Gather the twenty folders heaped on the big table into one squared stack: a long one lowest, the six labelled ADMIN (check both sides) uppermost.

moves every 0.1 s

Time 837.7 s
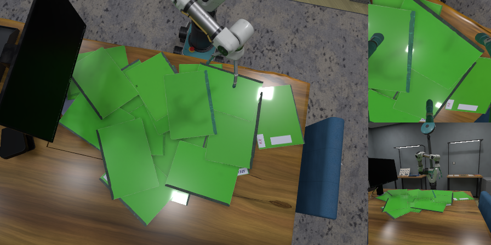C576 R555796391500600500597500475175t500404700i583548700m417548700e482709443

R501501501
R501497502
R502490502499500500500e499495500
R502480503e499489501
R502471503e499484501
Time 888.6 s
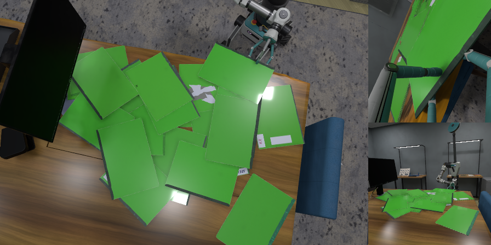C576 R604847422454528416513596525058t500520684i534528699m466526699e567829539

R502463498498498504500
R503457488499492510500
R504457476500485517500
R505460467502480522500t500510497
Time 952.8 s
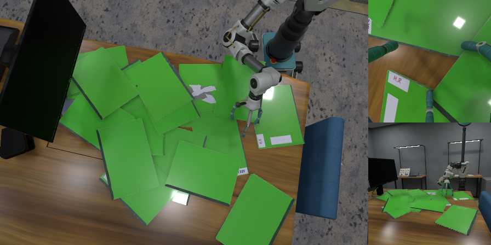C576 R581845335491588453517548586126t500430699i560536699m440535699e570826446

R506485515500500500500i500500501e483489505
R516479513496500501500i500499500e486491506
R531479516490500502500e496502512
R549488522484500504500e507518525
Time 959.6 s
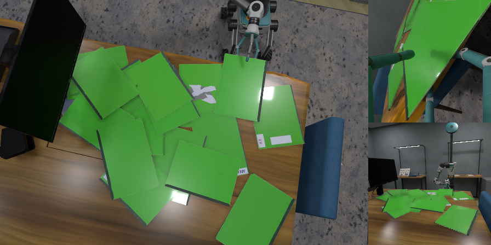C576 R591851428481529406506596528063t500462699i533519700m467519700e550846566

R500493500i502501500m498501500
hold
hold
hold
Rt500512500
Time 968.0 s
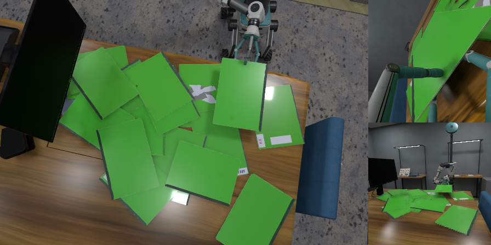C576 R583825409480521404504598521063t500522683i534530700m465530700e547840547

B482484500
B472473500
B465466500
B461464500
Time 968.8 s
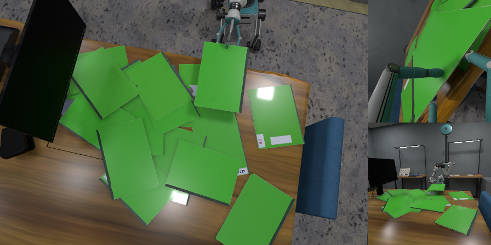C576 R559825434480521404505598520063t500522683i534530700m465530700e524840571

hold
hold
hold
hold
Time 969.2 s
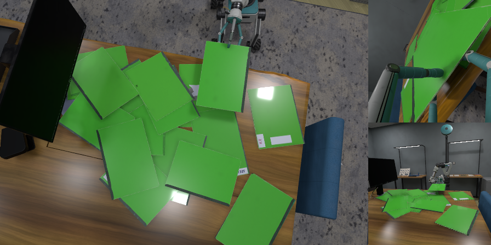C576 R562825434480521404504598521063t500522683i534530700m465530700e526841571

hold
hold
hold
hold
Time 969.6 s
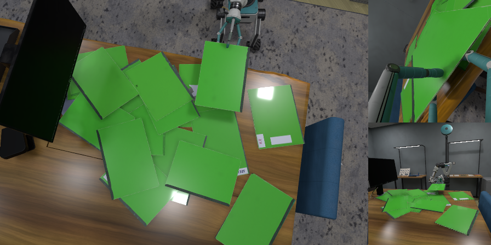C576 R561825434480521404504598521063t500522683i534530700m465530700e524840572

hold
R501511502498501501500
R501522502
R501534503497502501500
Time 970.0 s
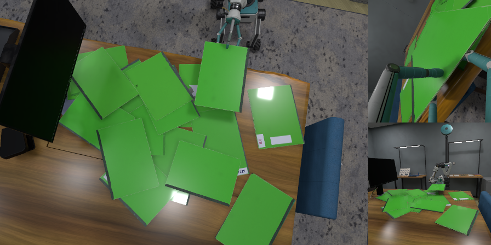C576 R561828435479520404504598520063t500522683i534530700m465530700e525841573

R501538502496502501500
R501540503496502501500
R501538503496502501500
R501532502
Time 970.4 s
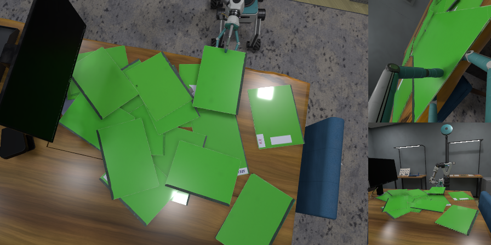C576 R560841435477516404504599516063t500522683i534530700m465530700e528844578

R501525502
R501515501
hold
hold
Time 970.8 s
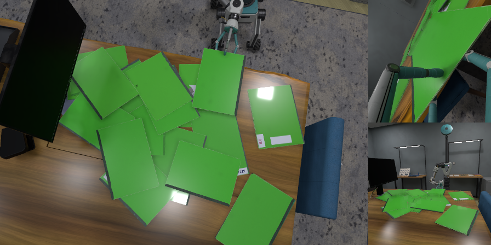C576 R560847435476515404504599515063t500522683i534530700m465530700e529844579

hold
hold
Rt500481510i507504500m496502500
Ri511506500m495503500
Rt500481510i514508499m493504500
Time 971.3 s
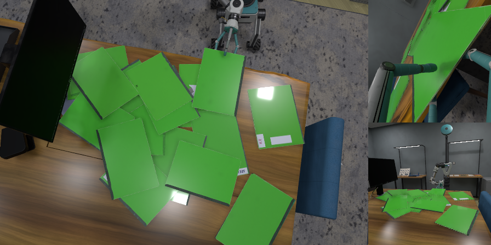C576 R561847435476515404504599515060t500506692i542534700m462532700e529844579

R501500501500500500500t500492505i503503500m495503500
Rt500502500i496498500m499500500
Rt500506497i493496500m504497500
Rt500507497i495497500m508494500
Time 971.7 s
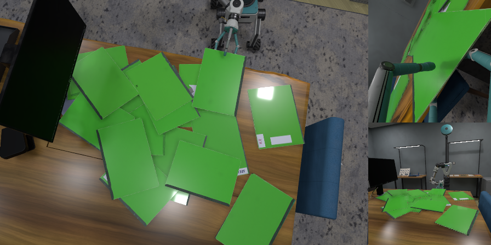C576 R561847435476515404504599515060t500507692i540533700m461533700e529844579

Rt500504498m511492499
Ri498499500m511491499
hold
Rm500499501
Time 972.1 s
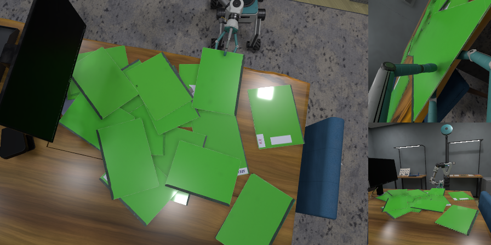C576 R561847435476515404504599515051t500509691i538532700m472525699e529844579

Rm491505501
Rm483511501
Rm481512500
Rm483511499
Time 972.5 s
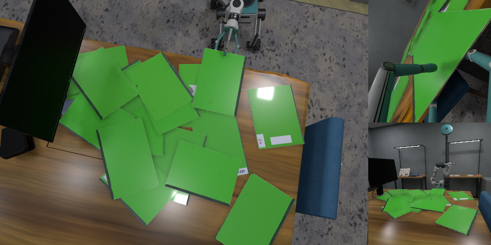C576 R561847435476515404504599515066t500509691i538532700m454537700e529844579

Rm499501499
Ri500499501m509495500
Ri501499501m513492500
R500499500504500499500t500459509i491487500m514482500
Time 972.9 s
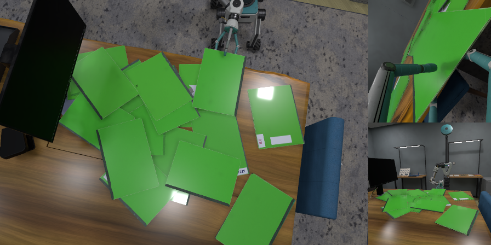C576 R561847435476516404504599515061t500508691i538532700m460533700e529844579

R499497498513501497500t500449509i497487499m504487500
R499494497521501494500t500456506i504494499m498494500
R501494498526500493500t500472500i513504500m488502500
R504495504526499494500i512506500m488504500
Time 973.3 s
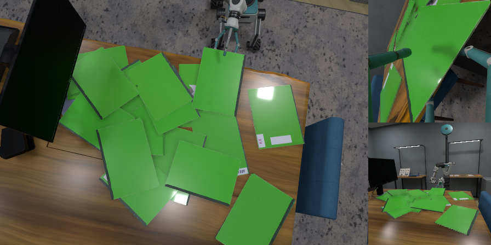C576 R560847435477538410510592537085t500452700i542524700m457525700e529843574

R506496512520499495500i507504500m489503499
R508493520515499497500i502501500
R508485525512500497500
R509472522512500497500m500499500
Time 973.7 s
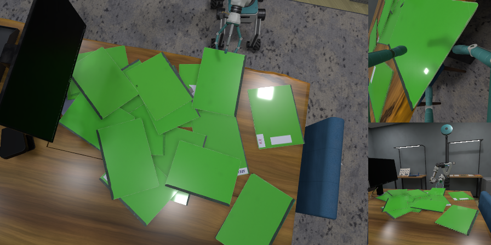C576 R562845442480555419513584553097t500447699i546527700m449528699e529842569

R512455513514499496500m501499500
R518449495516495497500m504499500e519481441
R526457470516491497500m504500500
R533470449516488498500
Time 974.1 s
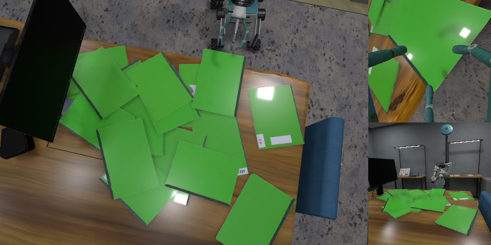C576 R569831438487569428512573567095t500447699i546527700m452527699e534837553

R537479437515487498500
R538482433514487498500e534452430
R538483432514487499500e536447434
R538484432513487499500e538440438
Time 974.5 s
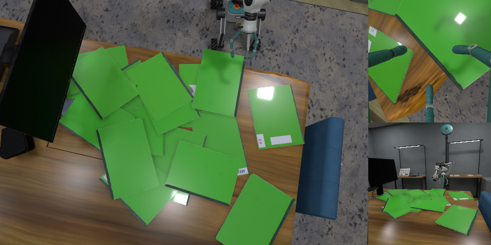C576 R582826416497580441502559580094t500447699i546527700m453527699e546821529

R537485434513487499500e539433443
R533487441511488500500e538433452
R526489453508490500500
R518493468505493500500
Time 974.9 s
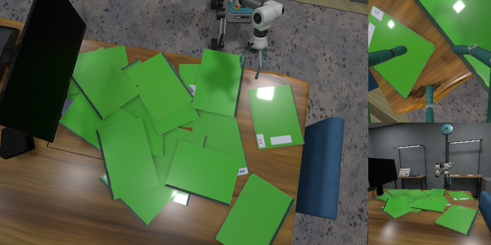C576 R593822398505588452491548587094t500447699i546527700m453527699e559800511

R509496483m501499500
hold
hold
hold
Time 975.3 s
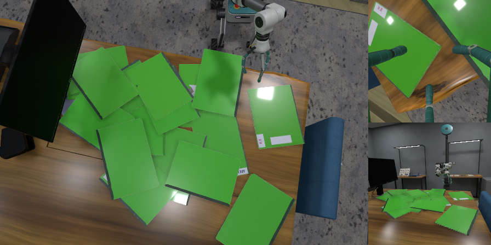C576 R595821395506588453489547588094t500447699i546527700m454526699e562794509

hold
hold
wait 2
R500501502
hold
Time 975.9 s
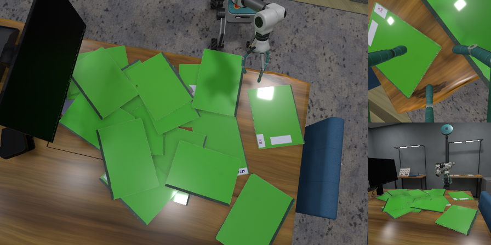C576 R594821395506588453489547587094t500447699i546527700m454526699e562794509

hold
hold
hold
B502500500
B508503500
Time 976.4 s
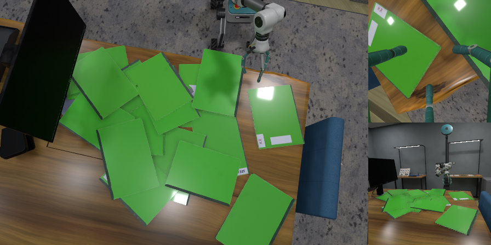C576 R594821395506588453489547587094t500447699i546527700m454526699e562795509

B516507500
B525512500
B534516500
B542519499
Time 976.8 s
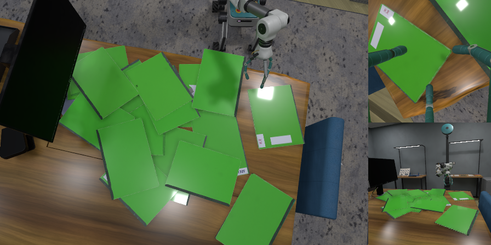C576 R599821385506588453489547587094t500447699i546527700m454526699e566794498

B548522499
B554524500
B558525500
B560526499
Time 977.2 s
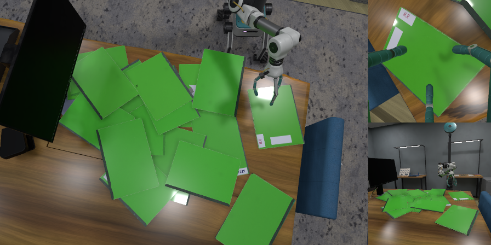C576 R609821361506588453489547587094t500447699i546527700m454526699e576794475

B561527499
B561527500
B559527500
B556526499
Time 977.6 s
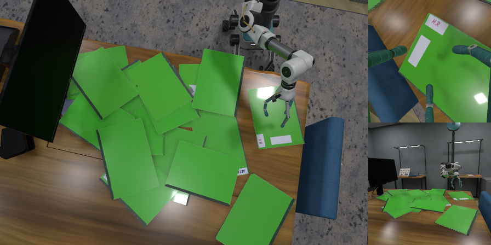C576 R620822334506588453489547588094t500447699i546527700m454526699e587795448

B553524499
B547521500
B540518500
B533514500
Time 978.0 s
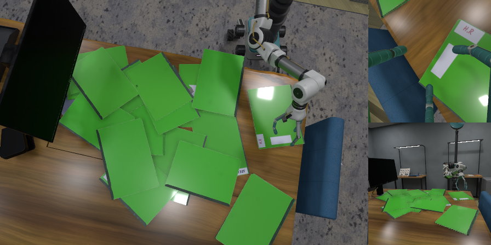C576 R629822313506588453489547588094t500447699i546527700m454526699e596795427

R500499502 B525510500
B515507500
R500500502500500500500 B506503500
hold
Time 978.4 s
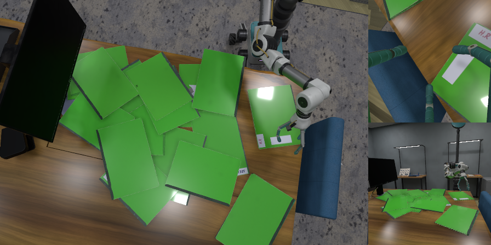C576 R632822305506588453490547588094t500447699i546527700m454526699e599795419

hold
hold
hold
hold
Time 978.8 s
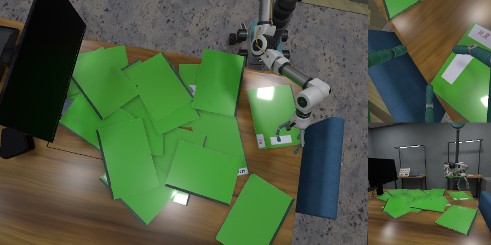C576 R631822305506588453490547588094t500447699i546527700m454526699e599794419

hold
hold
hold
R502511496t500495500i504503500m496503500
R503522490t500489500i509505500m491505500
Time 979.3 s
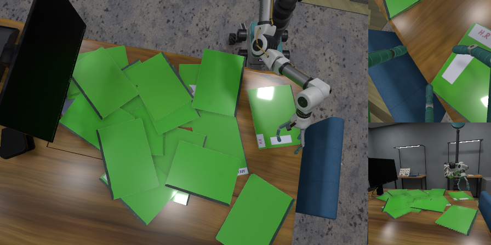C576 R632822305506588453490547588095t500446699i547527700m453527699e600794419

R504536483t500485500i513508499m487508500
R505543480t500489500
R505544480i506503500
R504541484
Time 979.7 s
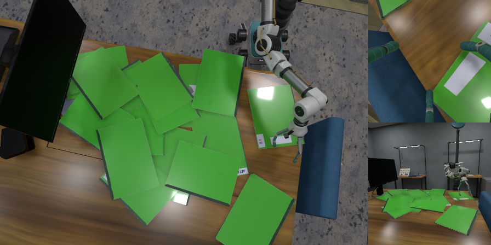C576 R633835299506589454489546588124t500431700i559534699m441534699e604793419

R503533489
R502527495
R501521499
R501517501
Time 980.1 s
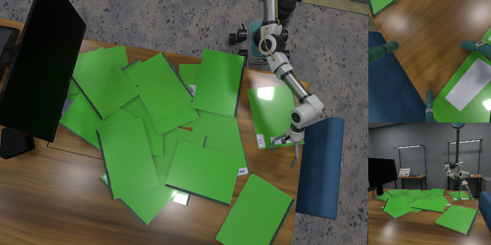C576 R634845295506588454489547588125t500431700i560535700m440534699e608792418

R501511502
hold
R501503502
Ri499501500
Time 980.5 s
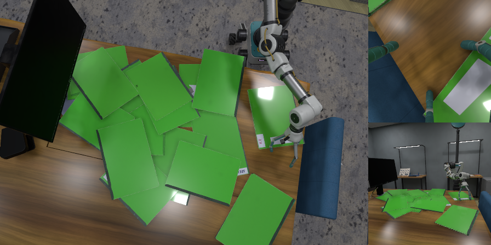C576 R634848295505588453489547588125t500431700i561534700m441534699e608793419

hold
Ri499502500m499501501
R501501501
R501499501
R500498503i499502500
R500497505
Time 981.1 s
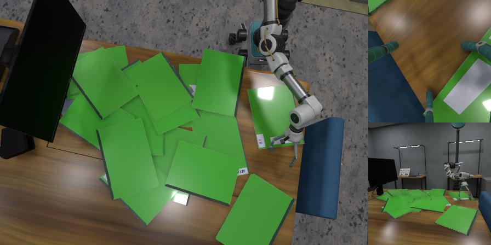C576 R633847296506588454489547588126t500431700i560535699m440535700e608793419

R499497508
R498498512
R495500517500502500500i500499500
R491500522500504500500m500500499
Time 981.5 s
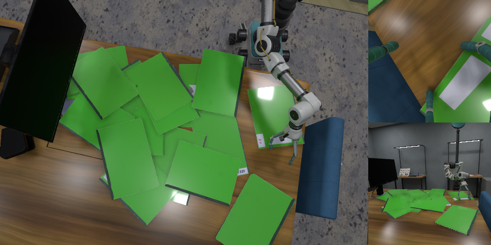C576 R632847299505588453490547588125t500431700i559534700m440535700e604798420

R490501526500505500500i501500500
R488501529500507500500
R487502533500508500500
R486502536500509500500
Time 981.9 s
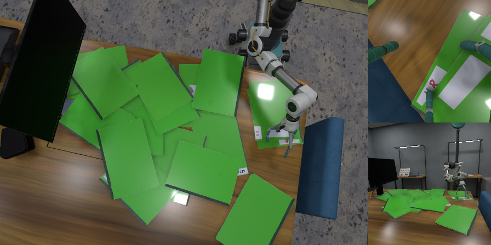C576 R628847309502588453497547588125t500431700i560534700m440534699e597807426

R486502539501509500500e485528520
R486501541501509500500
R487501542501509500500i501503500
R489501542500509500500m500501501
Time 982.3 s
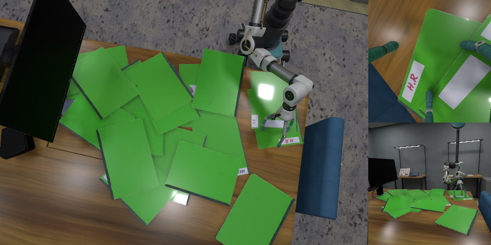C576 R623847322497588453507547588125t500431700i560533700m440534699e592817433

R493501542500508500500
R498502542m500501500
R502500536i500503500
R503497527501501501500
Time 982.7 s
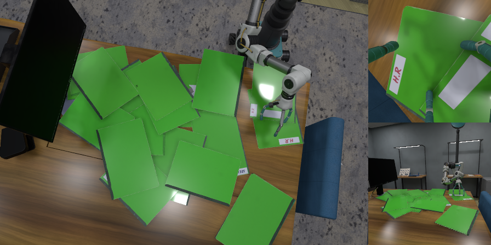C576 R621847335494588453512548587126t500431700i560534700m440535699e588825441

R504488519500501501500e502503504
R507476517498500501500e504500500
R515473528494500501500i500499500e503508509
R526483545487500502500e500523526
